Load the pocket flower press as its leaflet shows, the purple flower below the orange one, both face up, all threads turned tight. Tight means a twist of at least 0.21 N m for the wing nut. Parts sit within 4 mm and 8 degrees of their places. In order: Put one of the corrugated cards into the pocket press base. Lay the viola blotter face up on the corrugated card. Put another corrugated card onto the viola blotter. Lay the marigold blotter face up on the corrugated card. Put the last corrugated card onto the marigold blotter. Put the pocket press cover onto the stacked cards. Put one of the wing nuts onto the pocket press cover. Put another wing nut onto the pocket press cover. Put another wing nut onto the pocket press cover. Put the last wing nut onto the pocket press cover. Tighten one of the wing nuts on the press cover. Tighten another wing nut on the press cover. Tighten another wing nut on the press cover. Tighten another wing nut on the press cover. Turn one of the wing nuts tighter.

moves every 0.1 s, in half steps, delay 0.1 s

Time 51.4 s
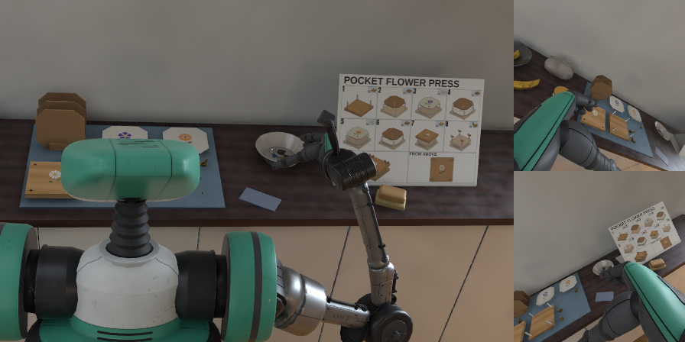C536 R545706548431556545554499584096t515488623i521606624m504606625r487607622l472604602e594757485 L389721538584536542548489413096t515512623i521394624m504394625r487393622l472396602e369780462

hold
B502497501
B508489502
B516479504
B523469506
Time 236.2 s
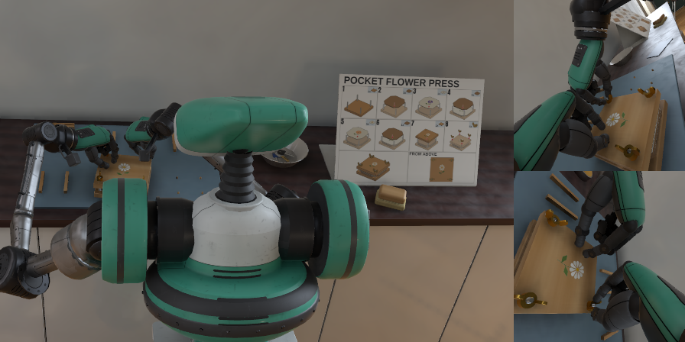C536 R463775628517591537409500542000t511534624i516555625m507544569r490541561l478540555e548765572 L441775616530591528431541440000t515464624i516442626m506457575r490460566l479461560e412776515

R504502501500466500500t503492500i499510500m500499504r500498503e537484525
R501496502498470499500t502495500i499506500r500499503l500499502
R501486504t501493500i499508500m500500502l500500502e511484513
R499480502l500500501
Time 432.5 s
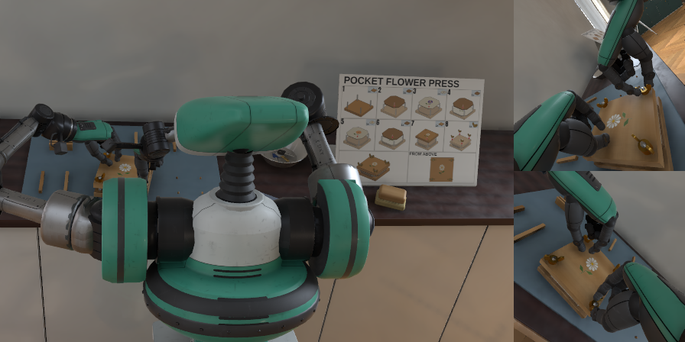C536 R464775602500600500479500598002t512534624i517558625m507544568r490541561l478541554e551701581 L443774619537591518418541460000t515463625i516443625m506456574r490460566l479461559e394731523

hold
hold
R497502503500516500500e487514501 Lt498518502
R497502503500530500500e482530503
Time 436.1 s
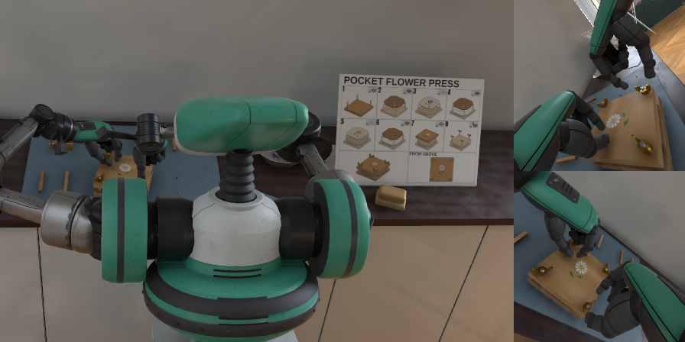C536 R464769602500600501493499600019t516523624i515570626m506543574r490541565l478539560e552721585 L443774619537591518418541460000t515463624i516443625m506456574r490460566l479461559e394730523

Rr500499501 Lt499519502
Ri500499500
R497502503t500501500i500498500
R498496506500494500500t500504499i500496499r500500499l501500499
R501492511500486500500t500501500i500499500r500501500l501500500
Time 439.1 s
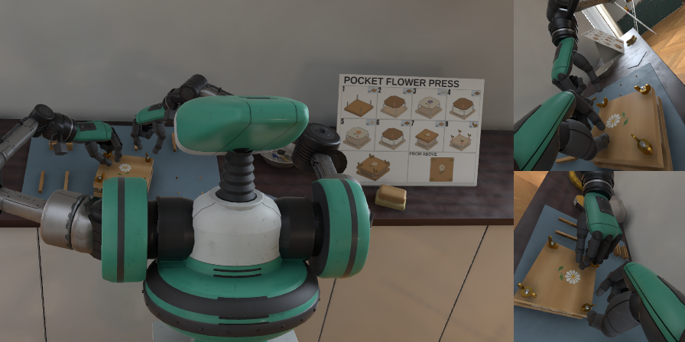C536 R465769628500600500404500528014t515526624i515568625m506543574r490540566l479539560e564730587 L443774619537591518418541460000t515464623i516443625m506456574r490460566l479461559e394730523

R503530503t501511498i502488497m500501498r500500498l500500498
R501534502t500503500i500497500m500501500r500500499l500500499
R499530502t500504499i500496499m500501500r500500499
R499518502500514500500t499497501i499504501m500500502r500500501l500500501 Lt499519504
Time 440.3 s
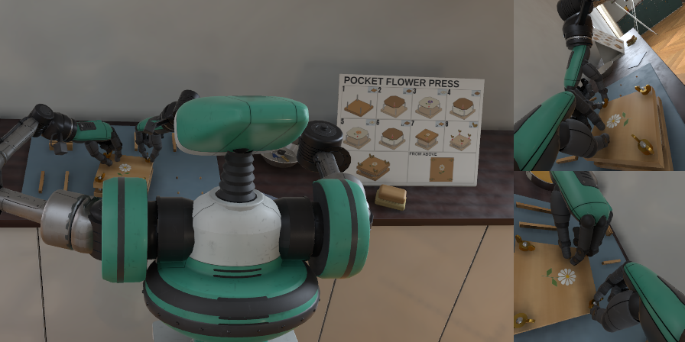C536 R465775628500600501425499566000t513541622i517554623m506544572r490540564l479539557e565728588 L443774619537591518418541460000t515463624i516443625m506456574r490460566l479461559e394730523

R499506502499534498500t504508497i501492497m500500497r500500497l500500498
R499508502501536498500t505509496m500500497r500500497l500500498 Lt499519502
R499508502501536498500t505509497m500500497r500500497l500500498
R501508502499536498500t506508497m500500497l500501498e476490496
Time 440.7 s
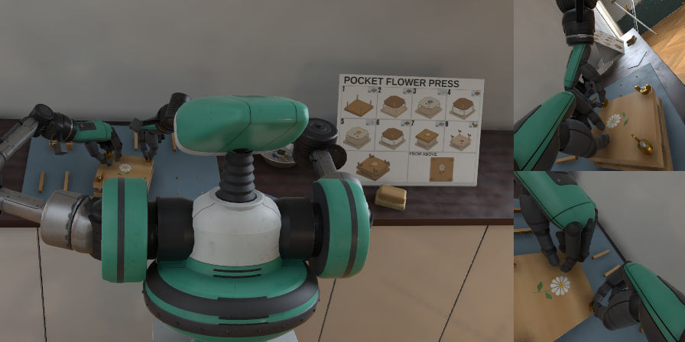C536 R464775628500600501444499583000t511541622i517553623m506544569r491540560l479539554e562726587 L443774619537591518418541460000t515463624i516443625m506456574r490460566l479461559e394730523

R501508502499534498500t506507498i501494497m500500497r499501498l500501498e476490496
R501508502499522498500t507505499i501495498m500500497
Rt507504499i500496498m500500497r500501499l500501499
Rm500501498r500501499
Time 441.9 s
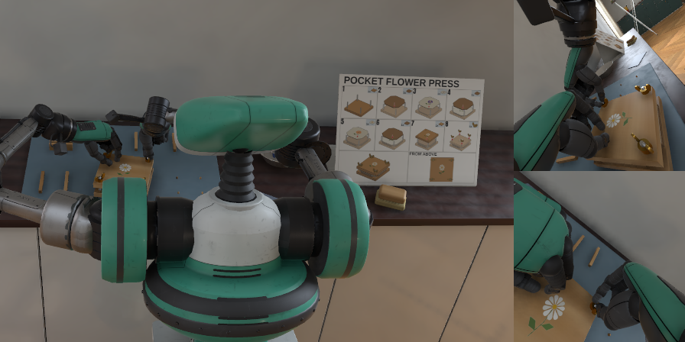C536 R464775628500600501490499600000t506543621i518553623m506545563r490543556l478541551e552725585 L443774619537591518418541460000t515463624i516443625m506456574r490460566l479461559e394730523

R504508501501538498500t511501500i499498499e466496489
R506506502499536498500t512500501i499499500 Lt498520503
R506506500499524498500t513502501i499498499 Lt498521503
Rt513503501i499498499
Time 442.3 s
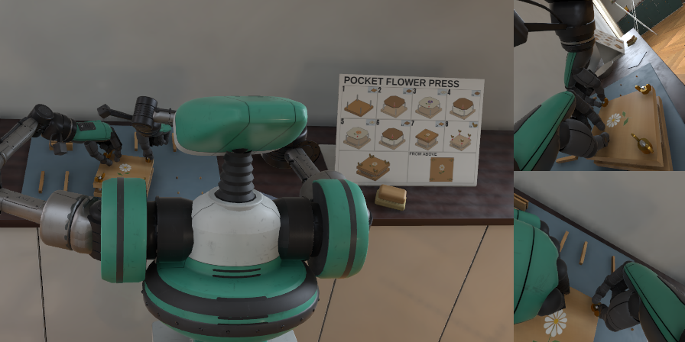C536 R464775628500600501514499599000t502543620i519551622m506545563r490543556l478541551e545724583 L443774619537591518418541460000t516462624i516443625m506456574r490460566l479461559e394731523

Rt514502501i499499499 L501520498
Rt514501501i499499500
R506506500498504499500t514500501i499500500 Lt498522503
R506506500498518499500
R506506500499528498500t513499502i498501500 Lt497522503
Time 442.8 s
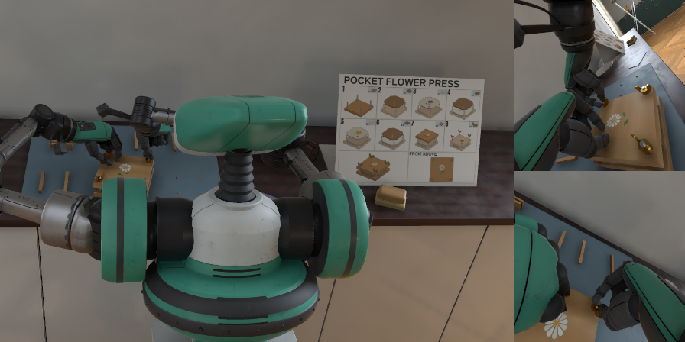C536 R464775628499600501517499598000t502543620i519551622m506545563r490543556l478541551e544724583 L443774619537591518418541460000t516463624i516443625m506456574r490460566l479461559e394731523

R506506500499522498500t514499502
Rt515500502
hold
R506506500499504498500 Lt497522502
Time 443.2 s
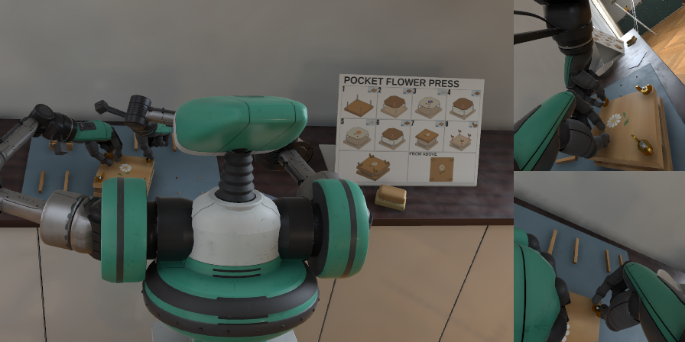C536 R464775628499600501528499596000t500544619i519550622m506545563r490543556l478541551e540725581 L443774619537591518418541460000t516463624i516443625m506456574r490460566l479461559e394731523

hold
hold
R507506498499488498500
R509506498499474498500
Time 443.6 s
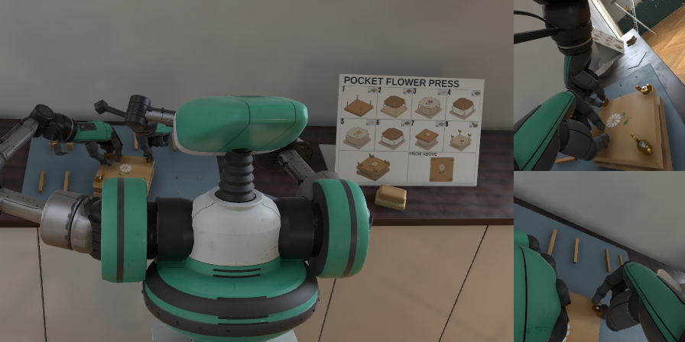C536 R464775628500600501527499596000t500544619i519550622m506545563r490543556l478541551e540725581 L443775619537591518418541460000t515463623i516443625m506456574r490460566l479461559e394731523

R508506500498468499500 L498520499
R508506500498468499500t513500501 Lt497522504
R508506502500466500500t512497502i499504501m500500502r500499502l500499501e538496514
R508506502500466500500t511493503i498507502m500499503r500497506l501498505
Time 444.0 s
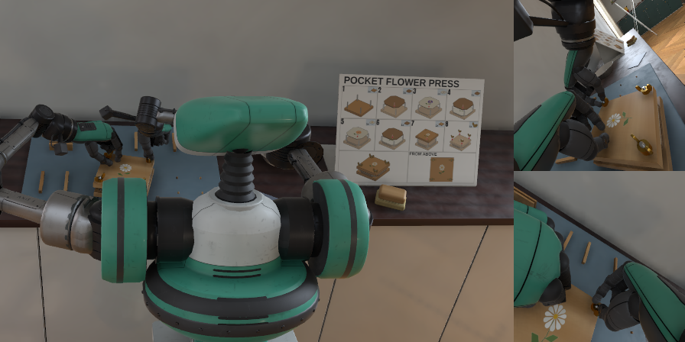C536 R464775628500600500503500600000t503543620i518552622m506545563r490543556l478541551e547725584 L443774619537591518418541460000t515463623i516443625m506456574r490460566l479461559e394731523

R505506504501466498500t510486504i498514503m500499509r500498508l501497506 L498522499
R503502503499468498500t509488504i498512503m500499505r500499507l501499506 Lt497521503
R503494503498480499500t510481504i497520503m500500503l500500504 L496524499
R503486503t510479504i496521503m500500504
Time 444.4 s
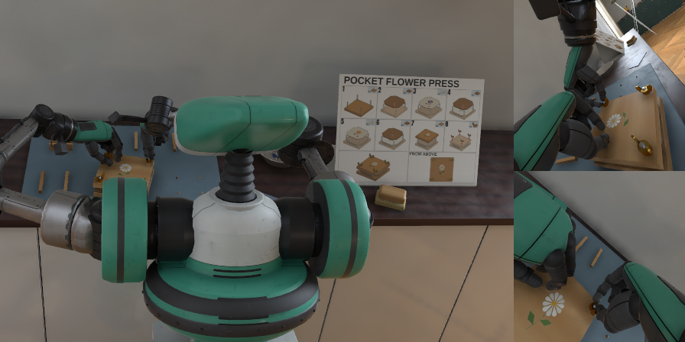C536 R465774628500600500478500598000t507539621i518557623m506544570r490541565l479539558e554724586 L443774619537591518418541460000t515463624i516443625m506456574r490460566l479461559e394731523

R501476502500498500500t512477504i495521502m500500502r500499501 L498522499
R497474497t512482502i498504500m500500502
R498482501t503497501i500495500m500500502
Rt497506500i501493500
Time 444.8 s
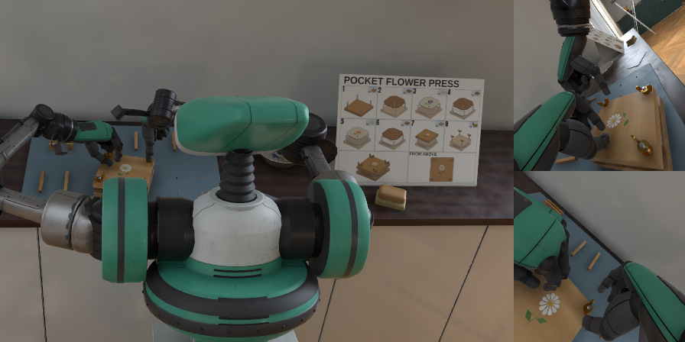C536 R465769628500600501477499597028t520516625i514574626m507544573r490540566l479539559e555722586 L443774619537591518418541460000t515464624i516443625m506456574r490460566l479461559e394731523

Rt495509500i501495500
Rt497506499
R499502502i501496500 L496520499
R500496500499496502500t500507500i501491500 L496510499
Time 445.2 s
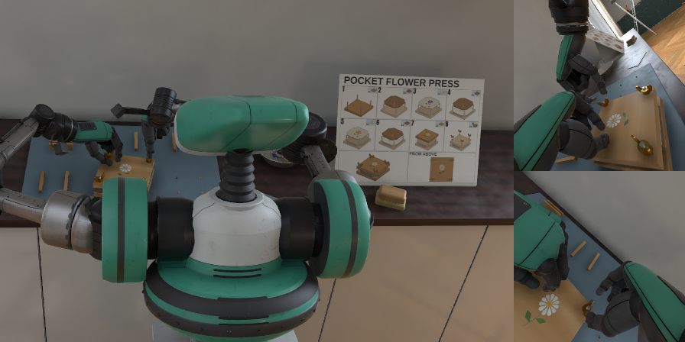C536 R465769628500600501477499597017t515524624i515568626m507544574r490540566l479539559e555722586 L443774619537591518418541460000t515464624i516443625m506456574r490460566l479461559e394731523

R499492498502492507500t499511500i500494500 L496496499
R498494493505484512500i500494500 L496474501500498500500
R497498487506476516500t500505500i500495500e543504508 L498460501498494501500t498518501i499495500
R498500483505474518500t501502499i501495499m500500499 L499462504495484503500t501507499i499490500
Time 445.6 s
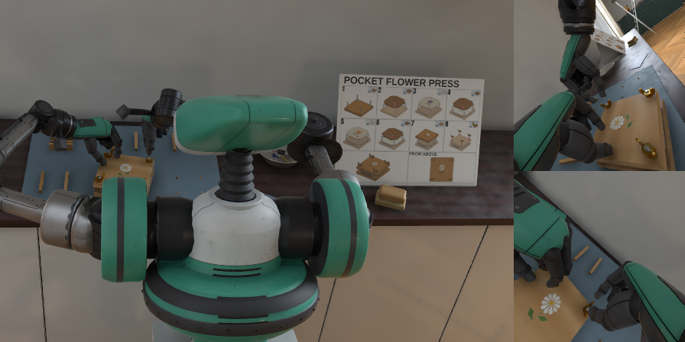C536 R464768626492600503466494594003t515535625i516560626m506544575r490540566l479539559e562723587 L442770619536591518419540458019t512484627i516442625m506456574r490460566l479461559e393729522

R499500481507472519500t501509497i502489496m500500497r500501498l500500499 L501476504493472504500t502495498i499490500
R497502482507472521500t500501500i500500499m499500500r500501500l500500501 L498494506490466506500t503490498
R496502484507472521500i499503501m500500501r500500501l500500501 L498502508490466506500
R498504485507472521500 L497502510490464506500
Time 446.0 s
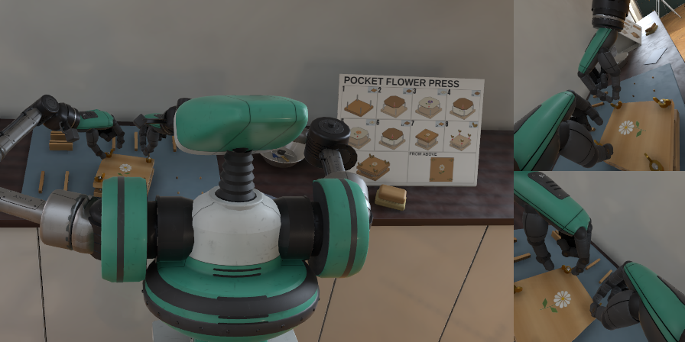C536 R463768623479598506451485586000t515538624i516555624m506544573r490541565l478539559e570726588 L442767621530594518427535441019t515478625i515432625m506456574r490460566l479461559e392727519

R498504483507472519500 L497504510488464507500
R498502483507472519500t500499500 L499502510490464508500t500499500
R498502485507472521500e538518496 L500504508490464508500e501480498
R497504487507472521500e535516495 L498504508490464506500
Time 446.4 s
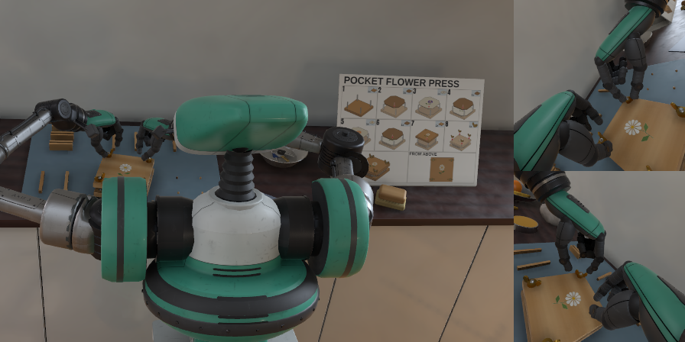C536 R462768620465593506437472573000t515536624i516558625m507544574r490540566l478539560e579731588 L441768623521596517444526421016t515476624i515432625m506456574r490460566l479461559e392725517

R498508485507474519500e528518495 L497502510490464506500
R497512489506480516500 L497504510488464507500
R498520491503486511500 L497504510488464507500
R499526496 L497502510490462508500
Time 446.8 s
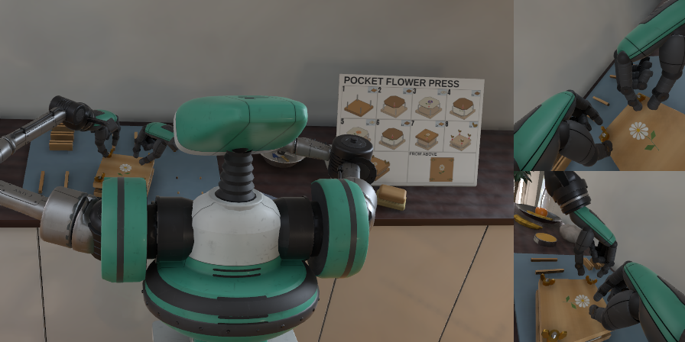C536 R461770617453588503430460559000t515536624i516558625m507544574r490540566l478539560e585734587 L441769624513598513466516407016t515475624i515432625m506456574r490460566l479461559e392721519

R500528500499498502500 L497504510490462508500
R500524500 L497504510490464506500
R500516500 L497504510490464506500
R500508500 L497502510490464508500
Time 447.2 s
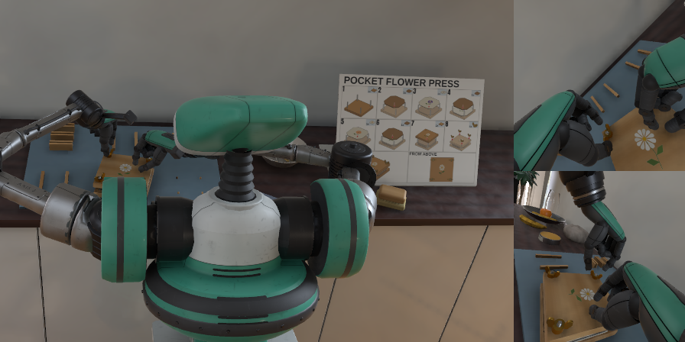C536 R461775617451587502429459558000t515536624i516558625m507544574r490540566l478539560e585738586 L440770626506600507492508401016t515475624i515432625m506456574r490460566l479461559e394719523

L497502510490466508500e517482536
L497502510492474506500
L498502506495482503500
R500504500t499498501 L499504502496490501500
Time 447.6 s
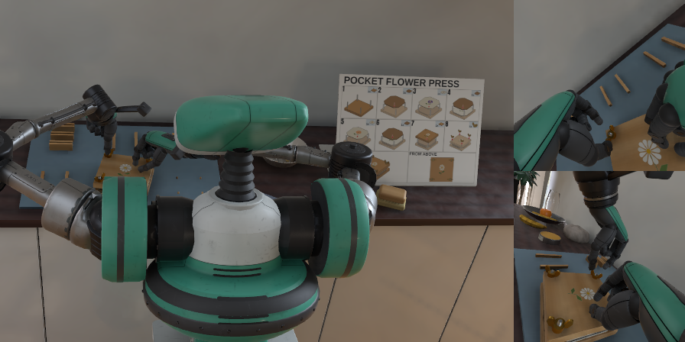C536 R461775617451587502429459558000t516537624i516558625m507544574r490540566l478539560e585738586 L439770628501600501514501401016t515475624i515432625m506456574r490460566l479461559e397716530

Rt499497501
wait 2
Rt499496501
hold
L501498498
Rt499495501
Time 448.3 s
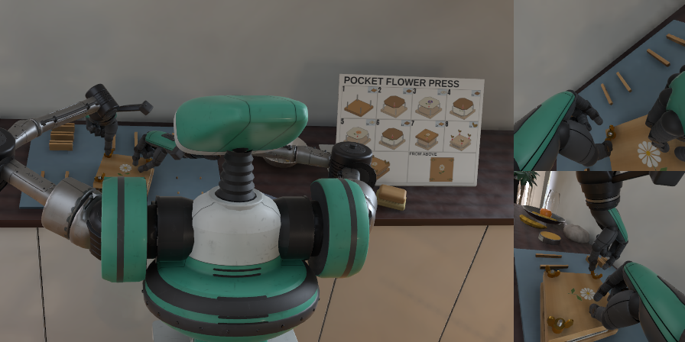C536 R461775617451587502429459558000t515537624i516558625m507544574r490540566l478539560e585738586 L439770628500600500517500401016t515475624i515432625m506456574r490460566l479461559e398716532

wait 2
R500508500
R500512500t498494501
R500516500t498494502
R499516502 L500502500
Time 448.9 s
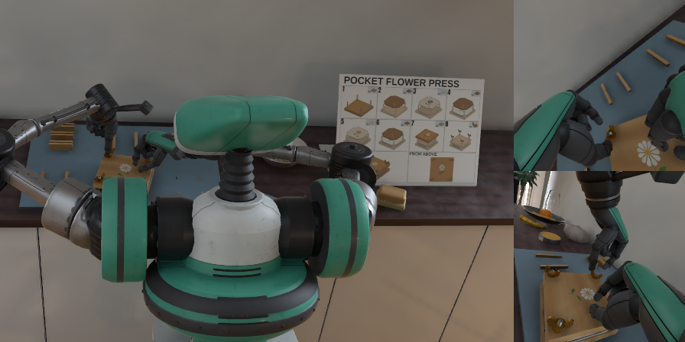C536 R461775616451587502430459558000t515538624i516558625m507544574r490540566l478539560e585739586 L439770628500600500517500401016t515475624i515432625m506456574r490460566l479461559e398716531

R499518502t498492502
R499520502
Rt498491502
Rt498489503
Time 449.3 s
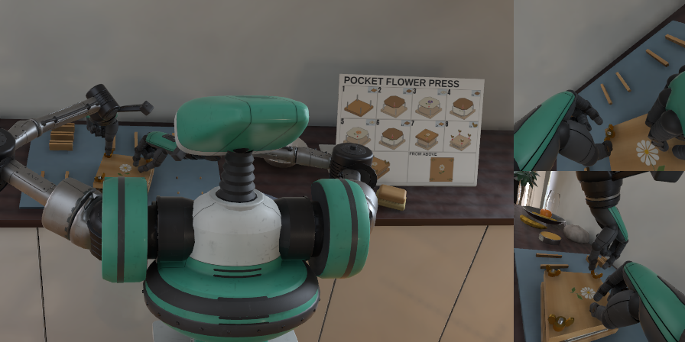C536 R461775616451587502430459558000t516539623i516558625m507544574r490540566l478539560e585739585 L440770628500600500517500401016t515475624i515432625m506456574r490460566l479461559e398716531

Rt497488503
hold
Rt497487503
Rt497486503 L497498503t500498500
R498522501 L495492505t500493499i501505499m500500499r500500499l500500499
Rt497485502 L494490507t500498500i500500501m500501500r499500500l501500500
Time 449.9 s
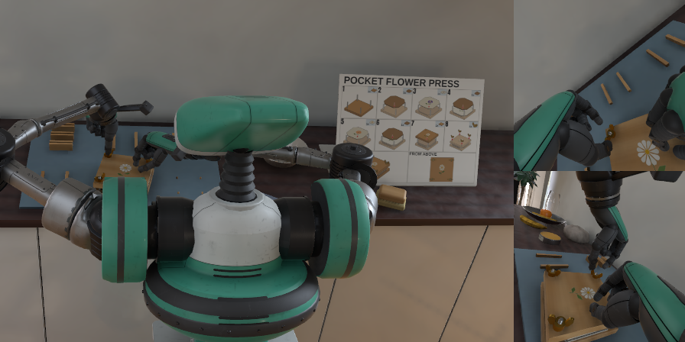C536 R461775616451587502430458558000t516539624i516558625m507544574r490540566l478539560e586739585 L439770628500600500517500401015t515474624i515432625m506456574r490460566l479461559e398716531

Lt500495499i500504500m500500499r500500499l500500499
R497520503t497484503 Lt500503500i500498500m500500501r500500501l500500501
Rt496483503 Li500499500
R498522501
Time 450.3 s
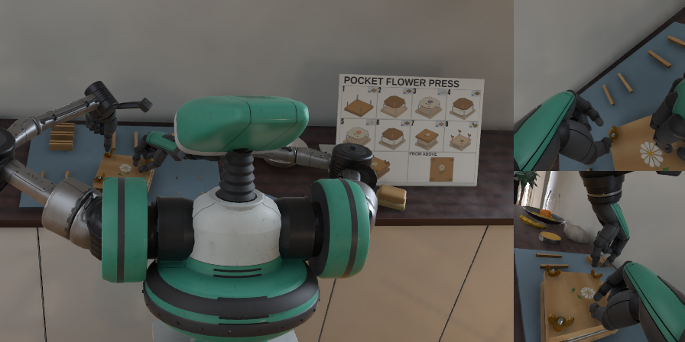C536 R461775616451587502430458558000t516538623i516558625m507544574r490540566l478539560e585739585 L439769628500600500517500401011t515472624i516434625m506457574r490460566l478461559e398715531

Rt496483503
hold
R499522502t496482504 L497502503
Rt496481504
L497502503
Rt496480503
hold
Rt496479503 L499504502t500498500i500502500
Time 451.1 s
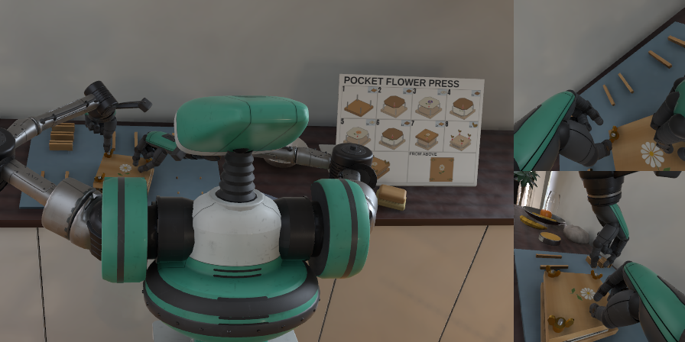C536 R461775616450587502430458557000t515538624i516558625m507544574r490540566l478539560e585739585 L438769628500600500517500401014t515474624i515432625m506457574r490460566l478461560e398715532

R499522502 L504516501t500496500i500504500
L506528500t500499500i500501500
Rt496478502 L506532500t500493499i500508498m500500499r500500499l501500499
L502530501499504502500t500499500i500502500m500500499r500499500l501500500
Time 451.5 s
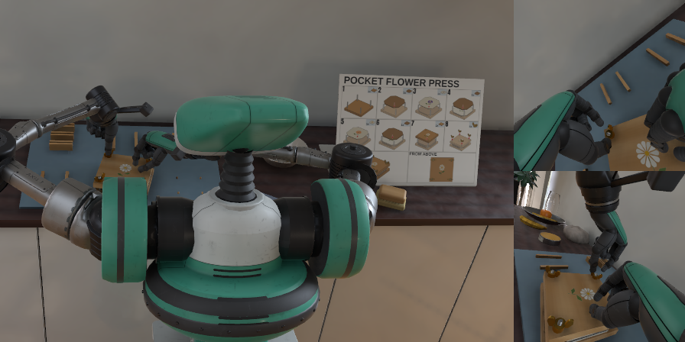C536 R461775617450587502430458557000t515537624i516558625m507544574r490540566l478539560e585739585 L440773628500600500517500401009t515471624i516436625m506457574r490460566l479461560e398717532

L499518502500516500500t500497501i500503501m499500500r500499500
L498508501500528500500t500498501i500502501m500500501r500500501
Rt496479503 L498502501500534500500t500496500i500504500
L498500501500534500500t500496499i500505499r500500499
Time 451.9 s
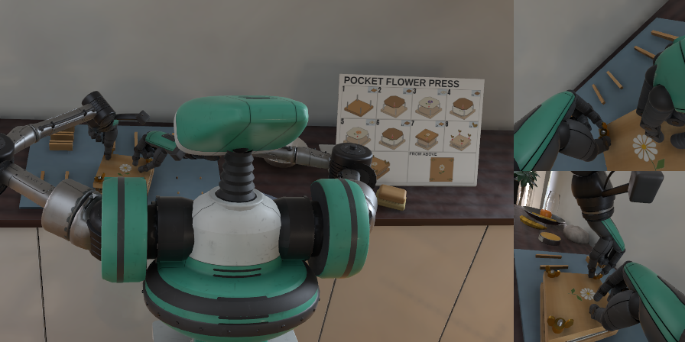C536 R461775617450587502430458557000t515537624i516558625m507544574r490540566l478539560e585739586 L440775628499600500499500400004t515467625i516439626m506457574r490460567l479461560e397718531

L498500501499534498500t501491497i502511496m500500497r500500497l500500498e496496491
L498502501499536498500t501486495i503516494l500500497
L499500502500536500500t499492497i502511496m500500497r500500497
L499500502500536500500t497490497i502512496m500500497r500500497l501500497
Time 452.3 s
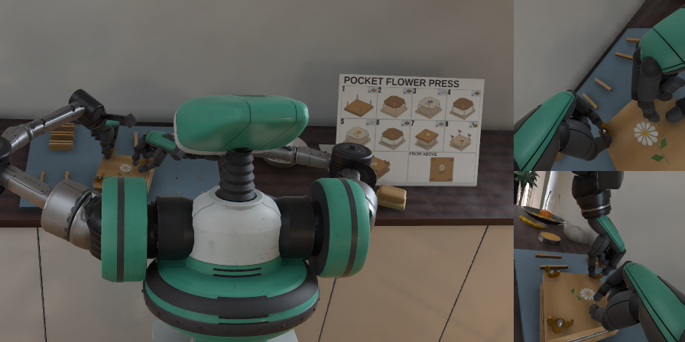C536 R461775617450587502430458558000t515536624i516558625m507544574r490540566l478539560e585739585 L439775628500600500477500403001t519465624i516441625m506456572r490460564l479461557e397718529

L499502502498536499500t496487496i503516495m500500497r500500497
L502502501498536499500t494484495i503519493m500500497r500500497l501499498
L502502501500538500500t495485495i503518493m500500497r500500497l500500498
L502502501501538498500t493486495m500500497l500500498
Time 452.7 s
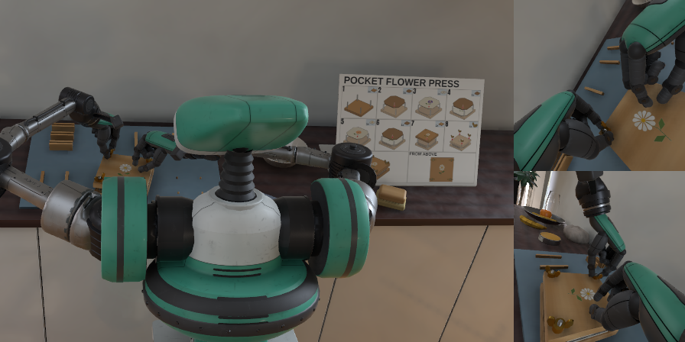C536 R461775617450587502430458558000t515536624i516558625m507544574r490540566l478539560e585739585 L439775629500600500450500414000t525464624i515441626m506456568r490460560l479460554e397720530

L504502501498538499500t490489496i503516494m500500497r500499497l500500498
L506502500498536499500t487491497i502514495m500500497l500499498
L507502498498526499500t489491497m500500497
Rt496480503 Lm500499498r499499499l500499499
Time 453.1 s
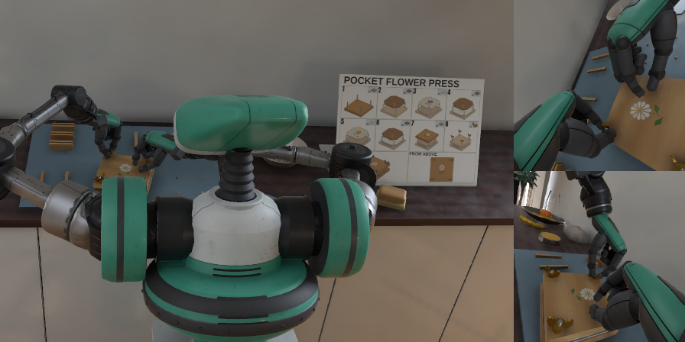C536 R461775617450587502430458558000t515536624i516558625m507544574r490540566l478539560e585739585 L438775629500600501433501426000t530462623i516441625m507456564r491459557l479460552e398722533

Ll500499499
Lt486492498m500499499r499499499
L507502496498502499500
L510502494498490499500
L510502492500476500500e493488488
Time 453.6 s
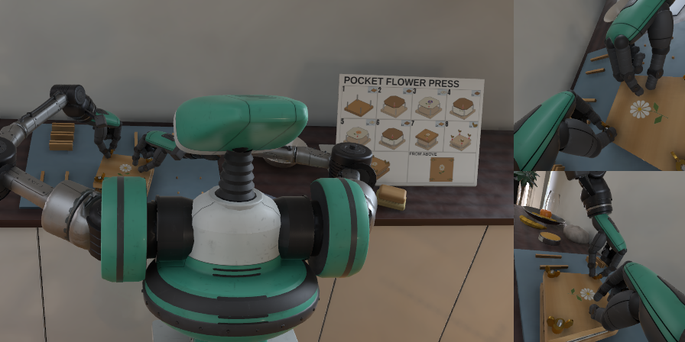C536 R461775617451587502430458558000t515536624i516558625m507544574r490540566l478539560e585739585 L438775629500600500433501426000t531462622i516442625m507455563r490458556l478459551e398722533

L510502492499470502500t487496499i502509497r500499500
L510502494500468500500t491498500i501507498m500501501r500499501l500500501
L509502496500468500500t493501500i501505498m500502503r500500503l500500502
R500520500t496481503 L507502496500468500500t492503501i500500499m500501504r500501504l501501503
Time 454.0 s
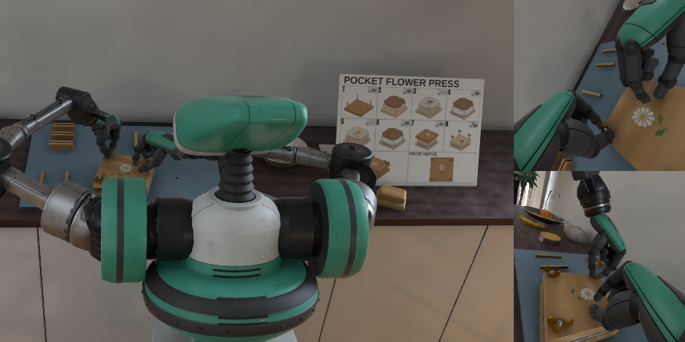C536 R461775617451587502430458557000t515536624i516558625m507544574r490540566l478539560e585739586 L439775629500600500451500413000t526463623i516441625m507455563r490458556l478459551e397720530

L507500498500466500500t491509501i499493500m500502506r500502507l500501505
R502522501 L506496500500468500500t492506501i500497500m500500508r500501504l500501503
R502522501 L504488501500480500500t492511500i499492500
L502480501t495509500i500494500r500500502l500500502e502486501
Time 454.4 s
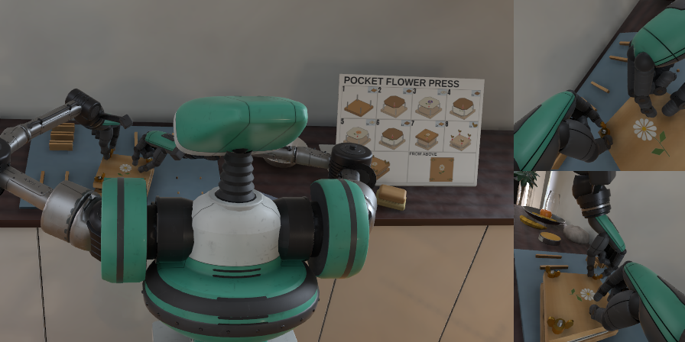C536 R461775617450587502430458557000t515536624i516558625m507544574r490540566l478539560e585739586 L440775628500600500474500404008t518470624i515435625m507457570r490459563l478460556e396719529

Rt496481504 L499474502i500494500m499500502
L498474501t500501500i500499500r500500502
L498484501t502498500i500501500r500500502l501500501
Li500502500
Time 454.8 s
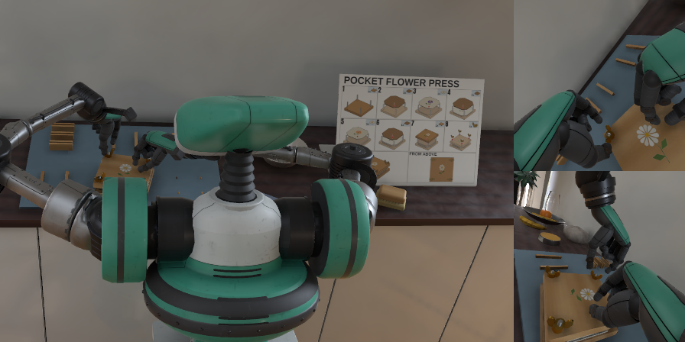C536 R461775616450587503430458557000t515537625i516558625m507544574r490540566l478539560e585739586 L440769628500600500477500403019t513477624i515429625m506457574r490459565l478460558e396716529

Rt496480502
Ll500501501
Rt496480501 L498502499498498499500t500499500i500502500
L497498489499494498500t500496499i500505499m500500499r500500499
L497494474499490496500t500499500i500502500m500499500r500501500
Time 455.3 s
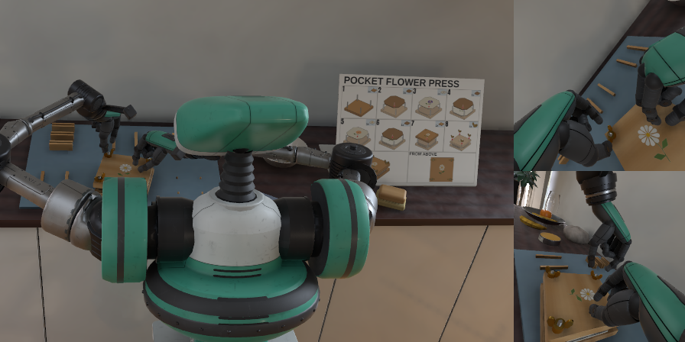C536 R461775617450587502430458557000t515537625i516558625m507544574r490540566l478539560e585739586 L440769628500600500477500403016t515476624i515431626m506457574r490459566l478461559e396716529

Rt496480502 L495496449500482492500
L495502428499474487500m500500501
L493506419498470485500l501500500
L494506422498470485500r500499500
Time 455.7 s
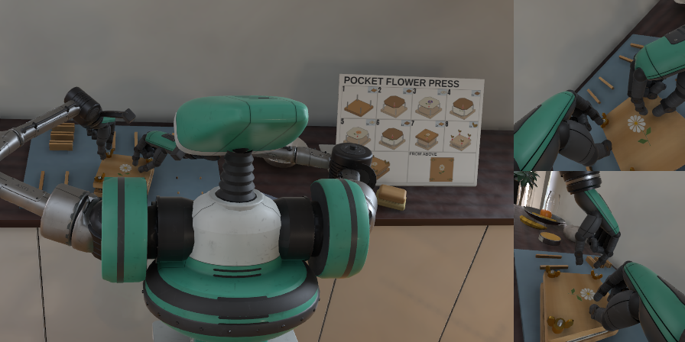C536 R461775617450587502430458557000t515536623i516558625m507544574r490540566l478539560e585739586 L439768615507600500493501400015t515475624i515432626m506457574r490460566l478461559e391719514

L495506436499476489500
L498504456498484493500
Rt496481503 L498504477497492495500
hold
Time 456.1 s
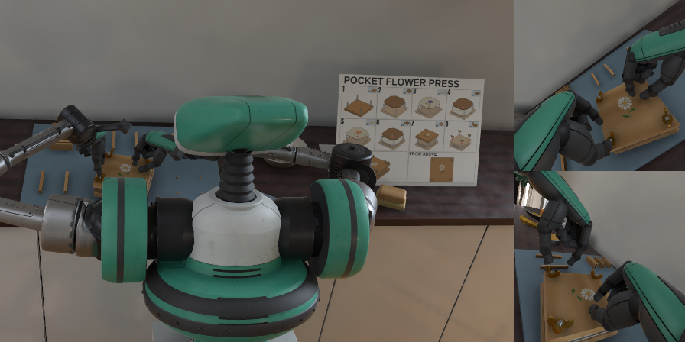C536 R461775617450587502430458557000t515536623i516558625m507544574r490540566l478539560e585739586 L438769603514599502509501400015t515475624i515432626m506457574r490460566l479461559e390722504

R502522501
hold
L499502502t501497500i500503500
L499514502i500503499
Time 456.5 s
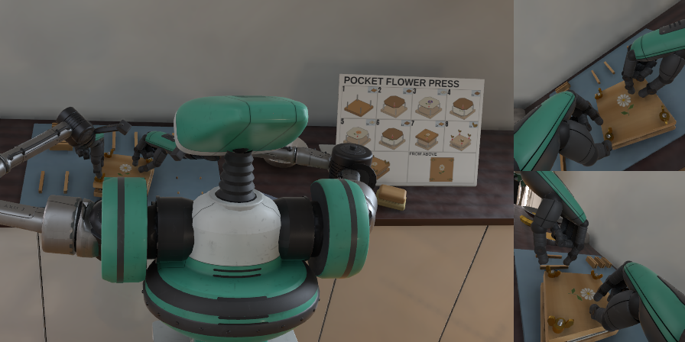C536 R461775616450587502430458557000t515537623i516558625m507544574r490540566l478539560e585739586 L438769602515599501509500400015t515474624i515432626m506457574r490460566l479461559e390722504

L499528502t501488498i501512497m500500498r500500498l500500499
L499532502t500497500i500503500m500499500r500500499l500500501
Rt497481504 L500526500500502500500t500495499i500505499m500500499r500500499l500500499
L498516501500514500500t501488496i502511496m500500497r500500497l500500498
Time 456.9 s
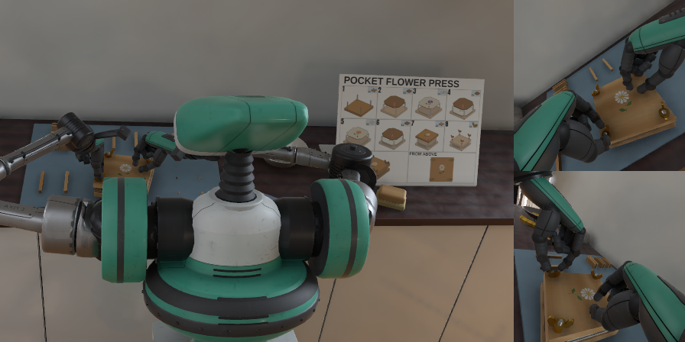C536 R461775616450587502430458557000t515537623i516558625m507544574r490540566l478539560e585739586 L438773602515599501509500400003t516466623i516440624m506457573r490460565l479461559e390723504

L498506501500528500500t502478491i504522491l501500497
R499524502 L498504501498536499500t502479491i504523490m500500497r500500497
L499504502498536499500m500500497r500500497l501499498
R499524502 L501504502500536500500m500500497l501499498
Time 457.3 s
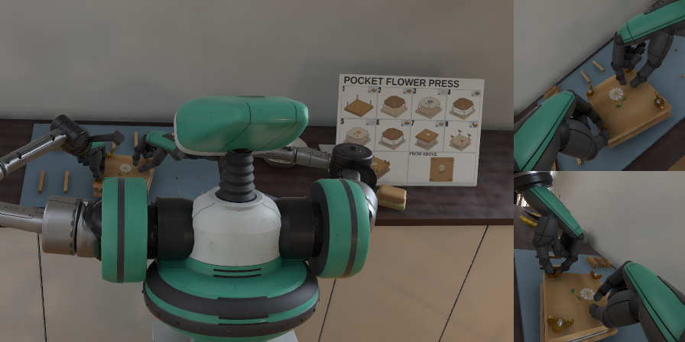C536 R461775617450587503430458557000t515537624i516558625m507544574r490540566l478539560e585739586 L438775602515599499492500400000t519460621i518443624m506457570r490460562l479461557e390724503

R499522502 L502504501501538498500t498483492m500500497r500500497l500500498
Rt496480502 L502504501499538498500m500500497l500500498
L502504501498538499500m500500497r500499497l500500498e500492515
L504504499498538499500
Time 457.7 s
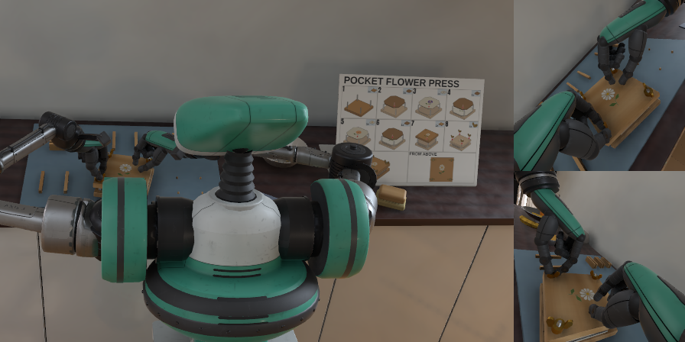C536 R461775617450587502430458558000t516536625i516558625m507544574r490540566l478539560e585739586 L437775603514599495467500406000t523459621i517443624m506456566r490460559l479460554e390724505

L504504499498538499500t495484493i503520491m500499498l500499498
L502504499498538499500
L502504499498538499500t493485494i503518492m500499499r500499499
Rt495482502 L504504499499538498500t492487494i503517492l500499499
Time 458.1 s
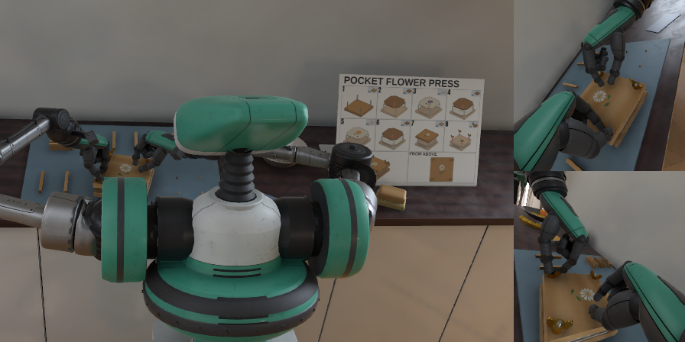C536 R461775617450587502430458558000t516536624i516558625m507544574r490540566l478539560e585739586 L437775603512599492443500418000t526458621i516444623m506456563r490459557l478459551e390722510

L507504498499536498500t490488495i502516493r499499499
L505504495498524499500t488489496i501514494r499499499
Lt488493497i502509496
Rt495483503
